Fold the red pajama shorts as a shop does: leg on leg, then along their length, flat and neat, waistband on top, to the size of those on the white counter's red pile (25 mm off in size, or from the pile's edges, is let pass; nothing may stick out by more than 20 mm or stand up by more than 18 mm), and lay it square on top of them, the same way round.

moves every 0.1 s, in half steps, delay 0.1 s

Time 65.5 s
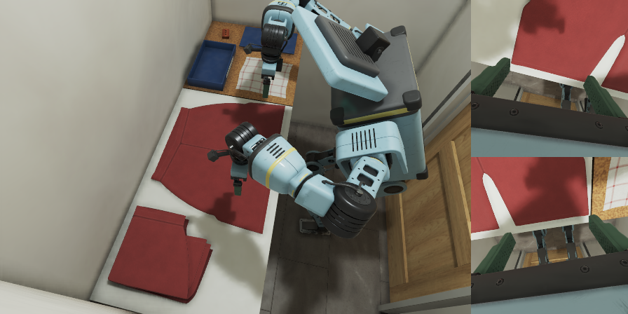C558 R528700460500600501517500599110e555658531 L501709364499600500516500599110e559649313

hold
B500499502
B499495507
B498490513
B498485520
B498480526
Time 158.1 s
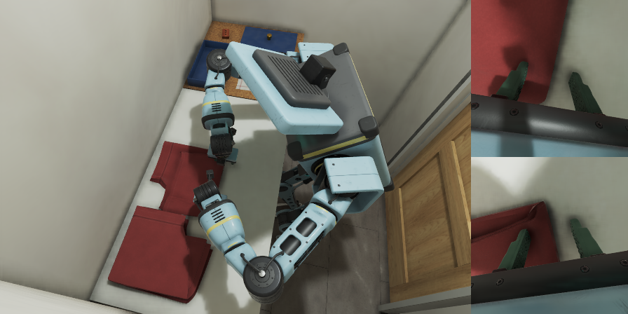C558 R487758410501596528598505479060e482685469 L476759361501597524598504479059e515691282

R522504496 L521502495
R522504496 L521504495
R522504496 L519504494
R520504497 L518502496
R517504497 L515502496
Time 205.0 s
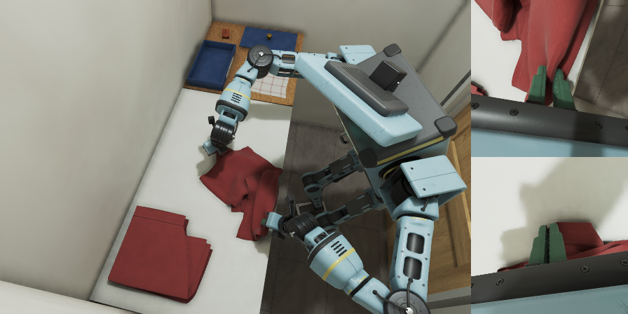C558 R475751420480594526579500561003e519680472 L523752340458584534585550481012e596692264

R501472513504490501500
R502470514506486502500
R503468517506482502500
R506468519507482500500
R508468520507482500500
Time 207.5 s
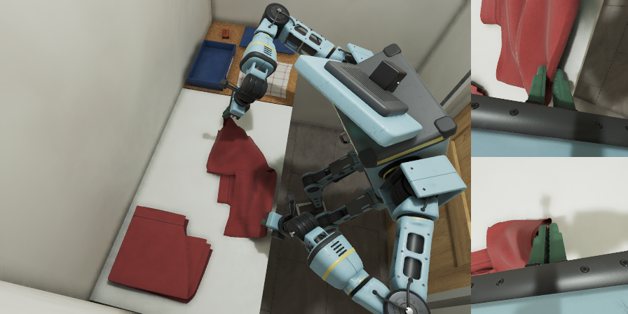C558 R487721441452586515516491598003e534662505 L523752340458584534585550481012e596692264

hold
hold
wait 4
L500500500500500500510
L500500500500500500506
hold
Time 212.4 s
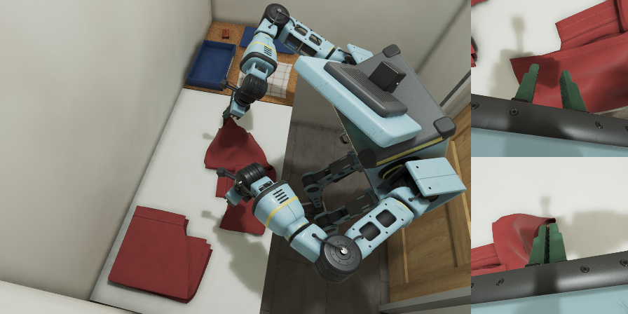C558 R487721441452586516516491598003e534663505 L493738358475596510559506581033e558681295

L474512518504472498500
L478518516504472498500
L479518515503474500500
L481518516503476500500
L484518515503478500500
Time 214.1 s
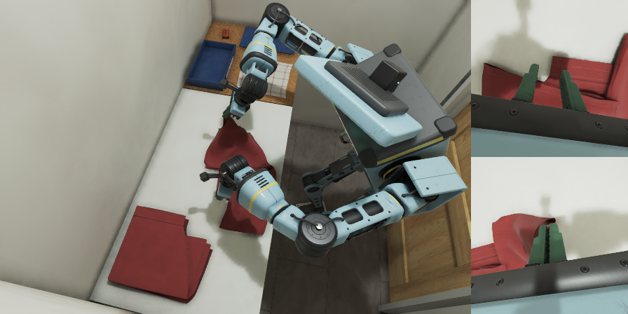C558 R487721441452586516516491598003e534662505 L482748367475597504516500599033e549687310

L499512512e495500511
L498514513e497498510
L498514513500498500500e496504512
L499516512
L500522510500498500500
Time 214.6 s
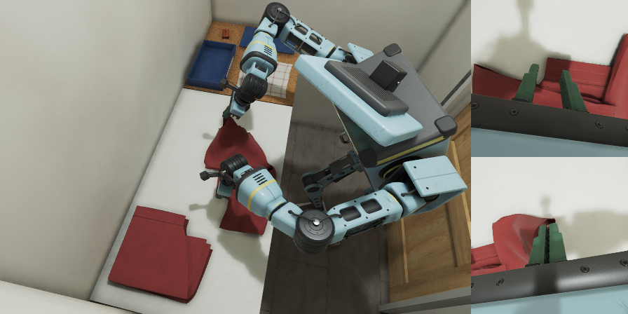C558 R487721441452586516516491598003e534662505 L482752370475597504514500599033e548688313

L499516509
L501516506500498500500
L500516503500496500500
L499516502
L500516500
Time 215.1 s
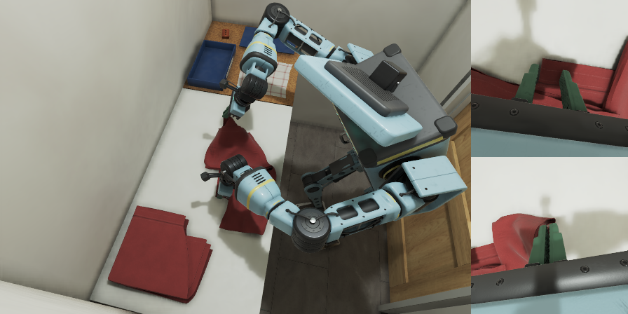C558 R487721441452586516516491598003e534662505 L482757372474597503512500599033e547691314

L500514500
L500512500
L500510500
L500508500
hold
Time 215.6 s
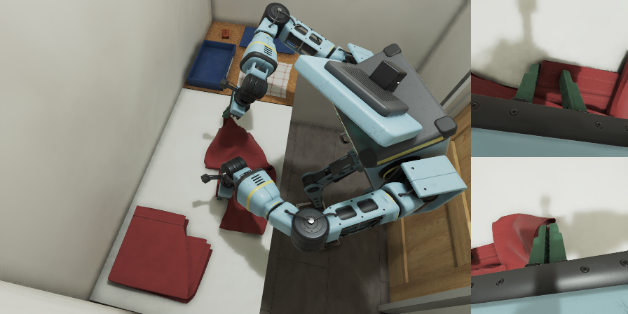C558 R487721441452586516516491598003e534662505 L482760372474597503512500599032e547692315

hold
L500506500500500500496
L500506503500500500492
hold
L500506503498500499495
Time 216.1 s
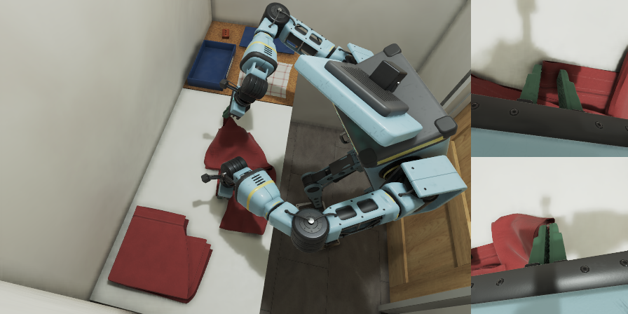C558 R487721441452586516516491598003e534662505 L482760372474596504512499599025e547692315

hold
L500506503500500500496
L502506504
L500506503498500499495
L502506504
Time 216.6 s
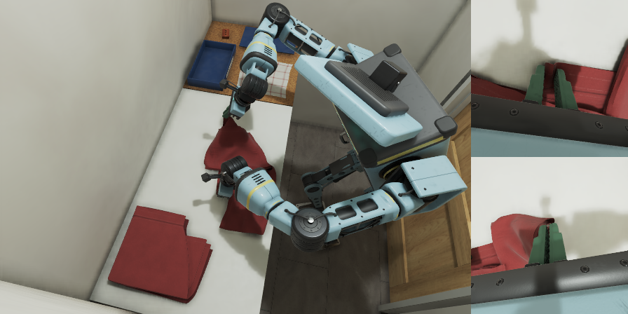C558 R487721441452586516516491598003e534662505 L482760373474597504512500599012e547692315

L500506503500500500497
L500506503
L502506504500500500497
L501506506
L501506506498500499497
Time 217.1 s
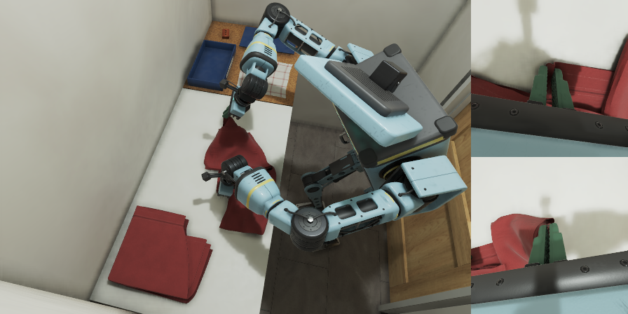C558 R487721440452586516516491598003e534662505 L482760374474596504512500599009e547692316

hold
hold
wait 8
R499498502499498502500 L502498501502500501500
R500498503 L502492501
R502496504497498500500 L500486500502498504500
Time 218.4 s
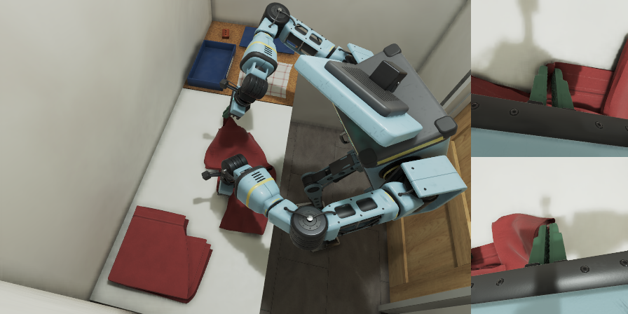C558 R487721441451586515515491598003e534662506 L482759375474596503512500599009e547692316

R504496505496496502500 L500480500502496504500
R504494505498496503500 L501476498502498504500
R502494504498496503500 L501476498503498507500e504480488
R502494504498496503500 L501474498503496507500
R504494505496496505500 L501472498503496507500
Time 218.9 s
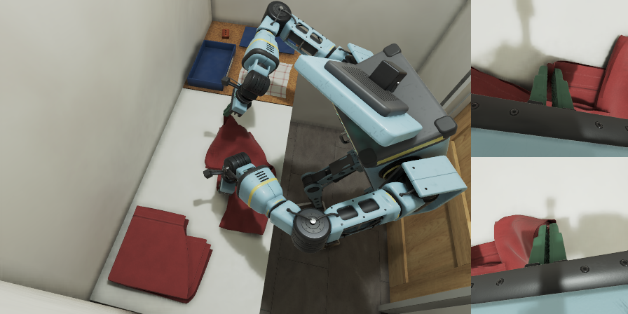C558 R487719442449585511512494599003e536663510 L482753374469595505510498600008e548688313

R502492504496496505500 L501470498503498507500
R502492504498496503500 L502470497504498505500
R503490502498496503500 L502468494504496505500
R502490501496496505500 L502468497503496507500
R502490501496496505500 L502464497501496508500
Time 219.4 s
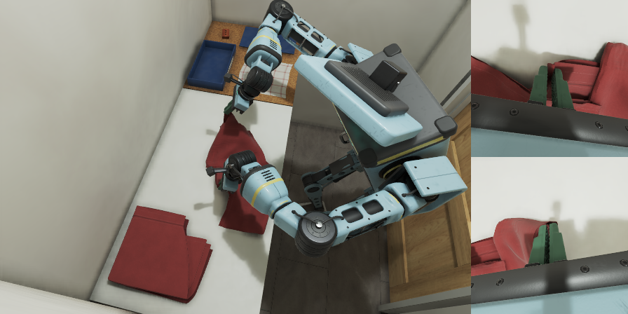C558 R488717443445583507509498600003e538663513 L483745374463593506507496600008e550684309

R502488501496496505500 L504464495503496510500
R500486500495494506500 L504464495504494508500
R500486497495494506500 L505464494501494508500e508474489
R500486497495494504500 L506462492500494510500
R500486497495494504500 L507462490503494510500
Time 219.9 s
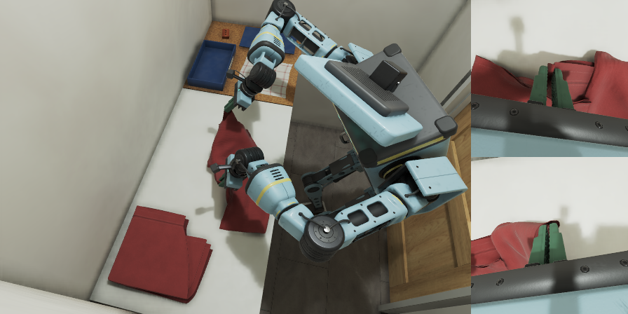C558 R488714442440580501504502600003e541663517 L484735372455589506502494600008e552679305

R501486496496494505500 L509462487503494510500
R499482494496494505500 L509460487503492510500
R500482493496494505500 L511460485503492510500
R499482492495494506500 L512458484500494510500
R499480492494494505500 L511460481500494510500
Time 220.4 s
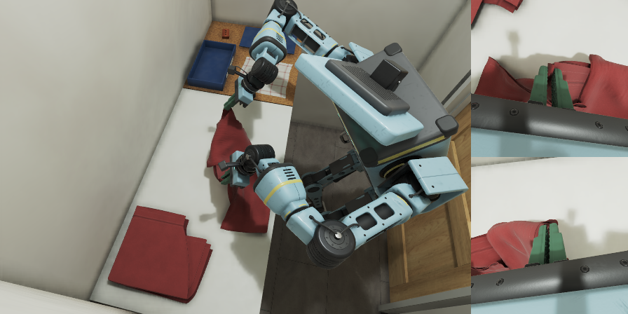C558 R488709441437578494498506600003e543663519 L486724369446584505496491600008e556674299

R500480490495496504500 L514460481503494510500e519480477
R498480489496496505500 L515460479503492510500e521476478
R499480487496494505500 L515462479503492510500
R499478487496494505500 L515462479501494508500
R498478486495494506500e504488501 L515460479500494510500
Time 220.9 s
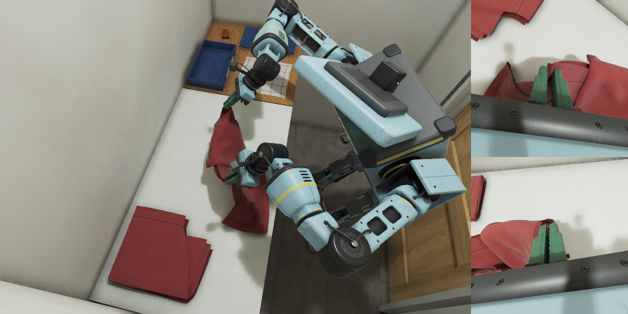C558 R488704438434574488493510599003e543663519 L490713363438579503491489599008e561669293

R498480486495494504500 L516464477500494510500
R498480486495496504500 L516464477501494508500
R498480486496496505500 L518466476503494507500
R499480484496494505500e495506494 L515466476501494508500
R497480483496494505500e494510498 L515468476501494508500
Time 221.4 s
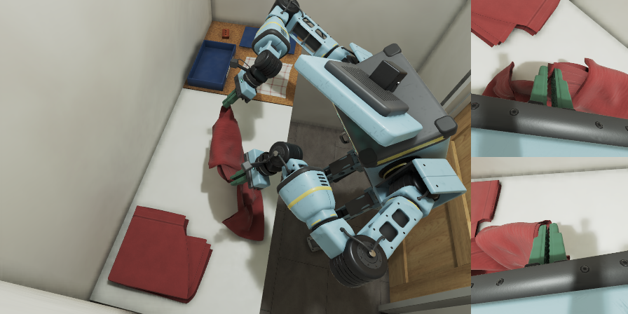C558 R487698434432571482488514598003e543662519 L495703357432573501486486598008e567666287

R498482486498496503500e492508494 L515470479501496508500
R498482486498496503500e495502496 L515470479503496507500
R498484486496496505500 L514472481501496506500
R497484488 L514476481501496506500
R498484489496498502500 L513478482501496506500
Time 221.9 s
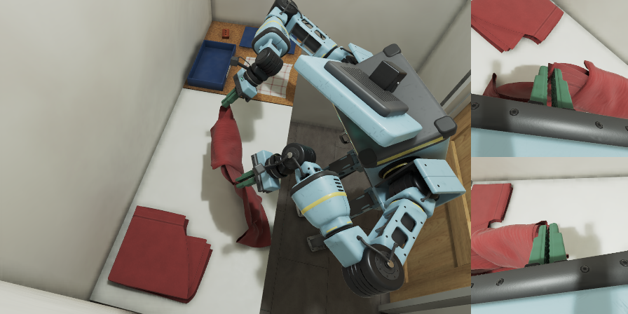C558 R486694430430567477483516597003e542662517 L499695351427569499484484597008e573664282

R498486489496496502500 L512478484501496506500
R500488490 L509482487501496506500
L505490494500498503500
hold
R500500500
